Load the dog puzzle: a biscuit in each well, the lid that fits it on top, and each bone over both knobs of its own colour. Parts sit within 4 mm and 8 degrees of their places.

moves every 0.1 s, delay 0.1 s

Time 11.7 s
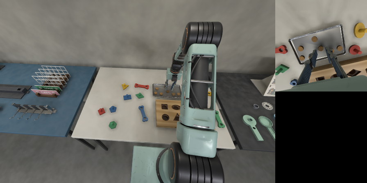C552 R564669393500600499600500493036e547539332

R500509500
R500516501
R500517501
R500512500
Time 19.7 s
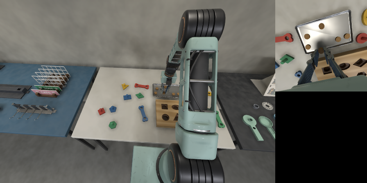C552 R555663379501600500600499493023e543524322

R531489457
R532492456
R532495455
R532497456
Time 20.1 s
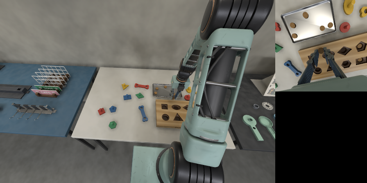C552 R567659362500600500600500493023e549517314

R532500456
R533503455
R531507457
R529511460
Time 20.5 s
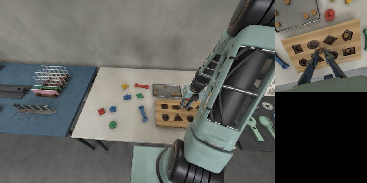C552 R582659341500600500600500494023e561513303

R522516470
R514521480
R506521491
R502517497
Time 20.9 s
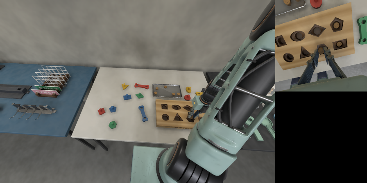C552 R590665330500600500600500494023e568515302

R500509500
hold
hold
R500500500
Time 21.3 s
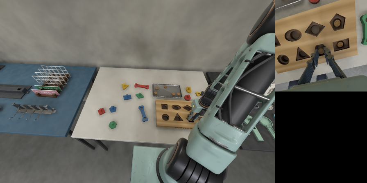C552 R591670329500600500600500494023e570518305

R500500500500500500510
hold
hold
hold
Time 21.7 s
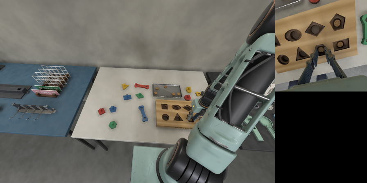C552 R591670329501600500600499494033e570518305

hold
hold
R499493504
R496486511
R491482525e480493503
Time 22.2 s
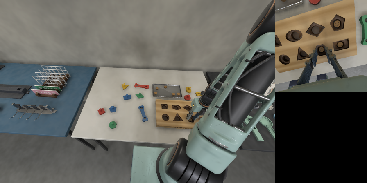C552 R590668330501600500600499493033e569517304

R485484537500500501503e477497510
R482487546e478502515
R481491548500500500500e480506517
R481495548e483509518
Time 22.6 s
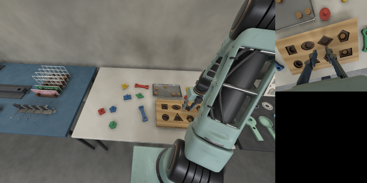C552 R583661349500600500600500493036e558517310

R481497549
R481498549
R480499549
R480501549
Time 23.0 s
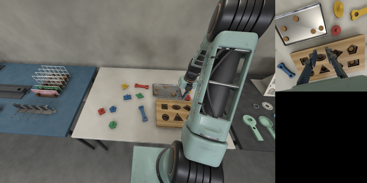C552 R576660368500600499600500493036e553521316

R481503549
R481505550
R480507549
R481511546
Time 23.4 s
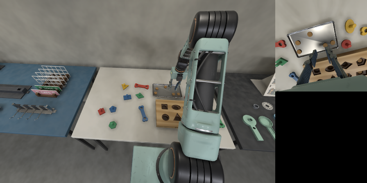C552 R566662391500600499600500493036e547534329

R482514544
R488516532
R493516518
R497510508
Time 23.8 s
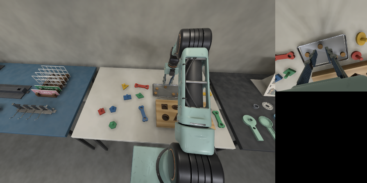C552 R560668405500600499600500493036e544547336

hold
hold
R501500499
hold
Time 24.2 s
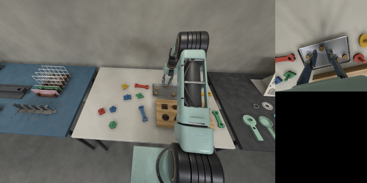C552 R560669406500600500600500493036e544547337

hold
R501509500500500500497
R501518499
R501518499
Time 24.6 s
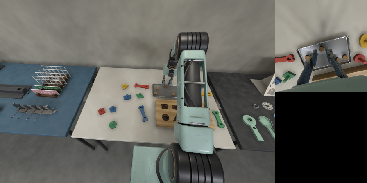C552 R561671406500600500600500493033e545548337

R501511500
R500506500
hold
hold
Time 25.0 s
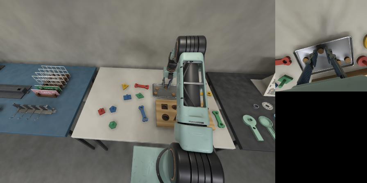C552 R561676406500600500600500493033e545552339

R500499500500500500489
hold
hold
hold
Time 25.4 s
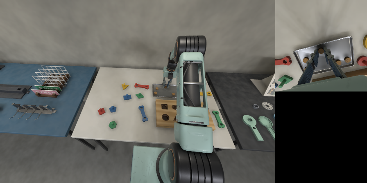C552 R561676406500600500600500493023e545552339

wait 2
R500489499
R501478495
R503470480
R505469463
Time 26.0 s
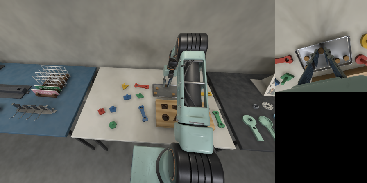C552 R561671405500600500600500493023e545548337

R506473451
R506481447
R506488445
R507491442
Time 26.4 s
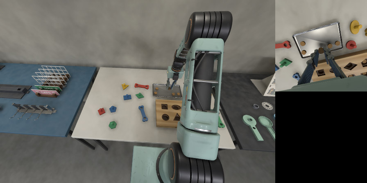C552 R563660386500600501600500493023e546529325

R507495443
R507497442
R507500442
R507503443
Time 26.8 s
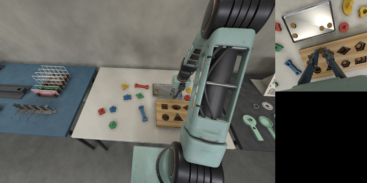C552 R566658361500600501600500493023e548516313

R506507444
R506511448
R505517460
R503521474
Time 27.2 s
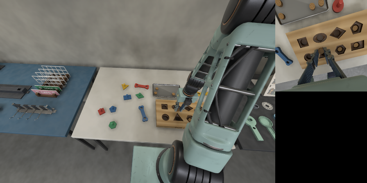C552 R569660338500600501600500493023e552511304

R501521487
R500518496
R500510500
hold
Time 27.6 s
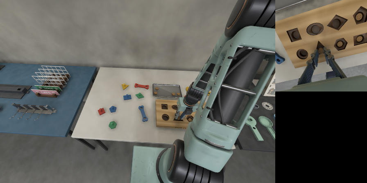C552 R569670330500600500600500493023e558516309

R500500500
hold
R500500500500500500510
hold
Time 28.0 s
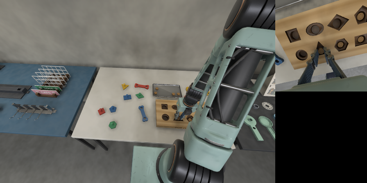C552 R569670330500600500600500493023e557516309

hold
hold
hold
hold
R498492505
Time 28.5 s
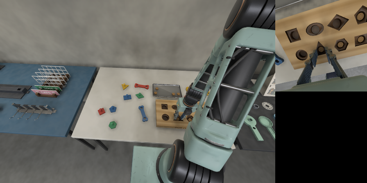C552 R569670330500600500600500493033e557516309

R496485511
R490482526
R484484541500500500503
R481487550
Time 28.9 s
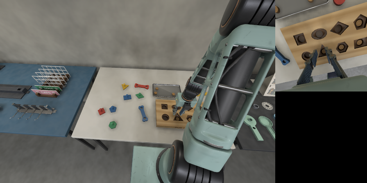C552 R566664338500600500600500493033e553513307

R480492551
R480495550
R480498551
R480500551
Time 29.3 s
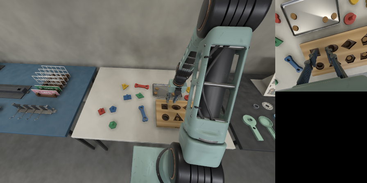C552 R557660363500600499600500493036e543518316

R480501551
R480503551
R479506552
R480511549e485530524
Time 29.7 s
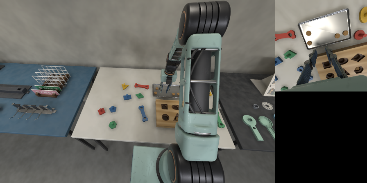C552 R548662385500600499600500493036e537529326

R482514546e486532523
R487517534e492528518
R493516520e497521512
R497510509e499510505
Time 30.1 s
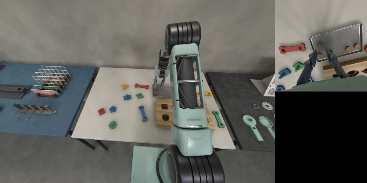C552 R542668399500600499600500493036e533540333

Re501502501
R500500500
hold
R500502500501500500497
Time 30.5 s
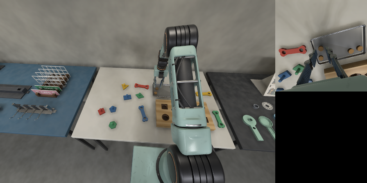C552 R542669401500600499600500493036e533542335

R500509500
R499516500
R499516500
R500511500
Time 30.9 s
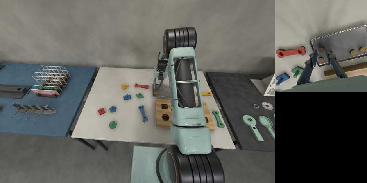C552 R541674401500600500600500493033e533544336

R501506500
hold
R500500500
R500499500500500500488
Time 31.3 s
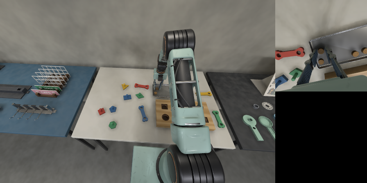C552 R542676401500600500600500493033e533546337

hold
hold
hold
hold
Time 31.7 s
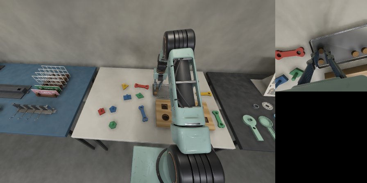C552 R542676401500600500600500493023e533546337

hold
R500490500
R500479497
R501471484
R503471468
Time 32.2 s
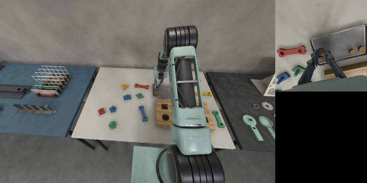C552 R542670400500600500600500493023e533543335

R505476456
R505484450
R505490447
R505493447
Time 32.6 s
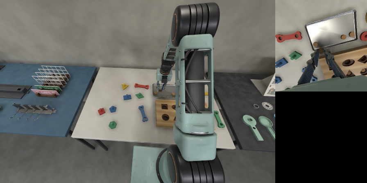C552 R543661381500600501600500493023e534527324

R506495446
R506497446
R506500447
R505502447
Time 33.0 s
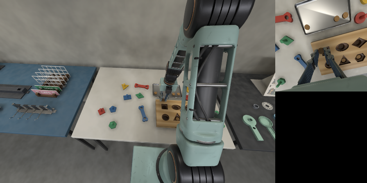C552 R546659357500600501600500493023e536515313

R505505449
R504509452
R504515464
R502519477
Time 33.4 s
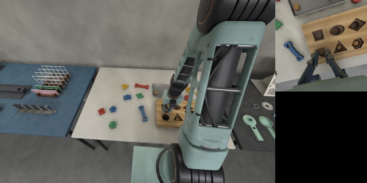C552 R548662336500600501600500494023e539510305

R501520490
R501517497
R500509500
hold
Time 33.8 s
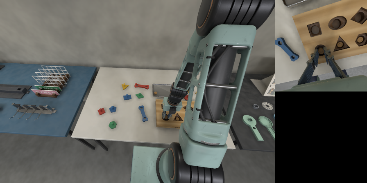C552 R548670332500600500600500493023e543515311

hold
hold
R500500500500500500510
hold
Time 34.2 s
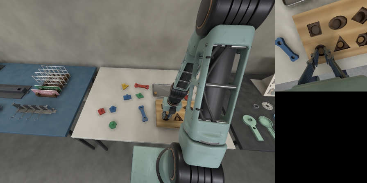C552 R548670332500600500600500493023e543515311

hold
hold
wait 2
R501492503500503500500
R504483508500506500500
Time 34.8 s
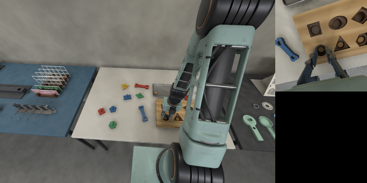C552 R548670332500600500600500493033e542514310

R510479521500509500500
R517480535499513500503
R521485545499515500500
R522492548500516500500
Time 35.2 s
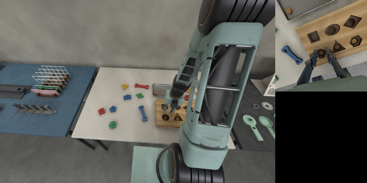C552 R552662341500600500598500480033e541511307

R523498548501516500500
R524501549501516499500
R523505547500515499500
R522508547501515500500
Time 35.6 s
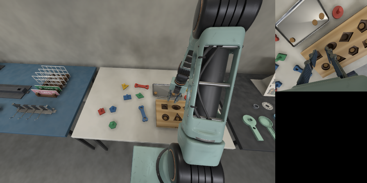C552 R562660361500600499590500457036e542518316

R523512547501516500500
R521515543501515499500
R514517532501512499500
R508516518501508500500
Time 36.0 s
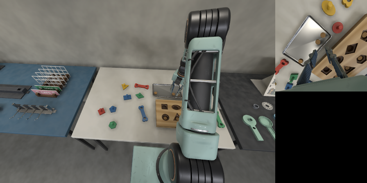C552 R572665381500600499578499437036e544532328

R504509508
hold
R500500500
hold
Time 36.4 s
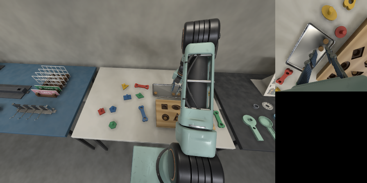C552 R574669386499600499573500432036e545537331

R500502500501500500497
R500509500
R499516500
R499517500
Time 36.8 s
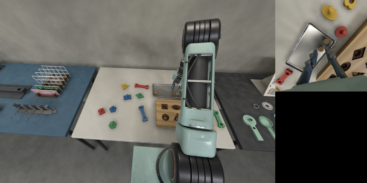C552 R574670386500600500573501432033e546538332

R500512500
hold
hold
hold
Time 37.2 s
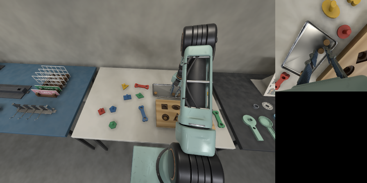C552 R574676386500600500573500432033e546541333

R500500500500500499489
hold
hold
hold
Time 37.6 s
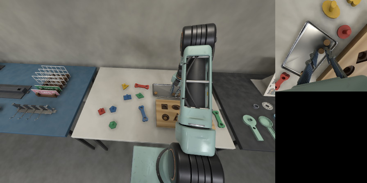C552 R574676386500600500573500432023e546541334

R500500500
hold
hold
R500491500
R499480499500499500500
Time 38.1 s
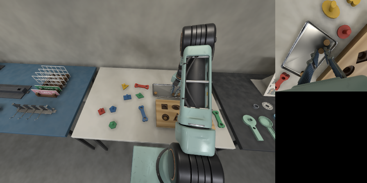C552 R574676386500600500573500432023e546541334

R493470491500495500500
R486467481499489501500
R478474471499486501500
R473484463500485500500
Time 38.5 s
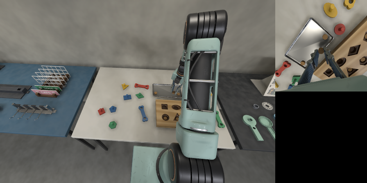C552 R568662379500600500582500443023e543528325

R470493460500485500500
R470498459499485500500
R471504461499485500500
R473509464499486500500
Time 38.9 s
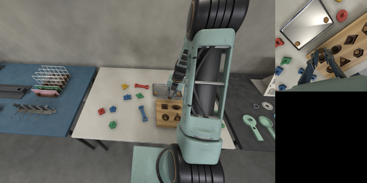C552 R557660364500600501592500460023e540519317

R481514473499489500500
R488518484499492501500
R494519493
R499515498
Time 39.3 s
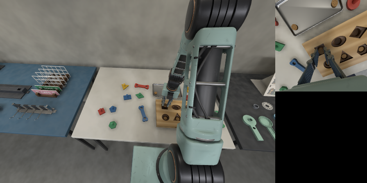C552 R550667353500600500597500474023e538518315

R500508500
R500503500500500500500
R500500500
hold
R500500500500500500510
